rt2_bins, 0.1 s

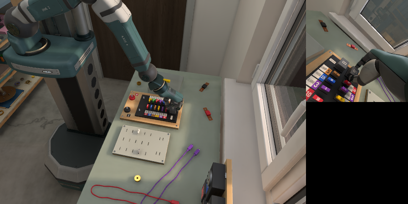R 45 600 761, -2 0 -100, 3 100 0, 14, tips 15 26 125, 15 65 126, 7 44 65. Base. Camera 726 659 1533, -66 -15 -73, -22 98 -1

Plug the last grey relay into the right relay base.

0 127 128 130 128 128 128 255 127 127 128 128 128 128 128 128 129 128 128 128
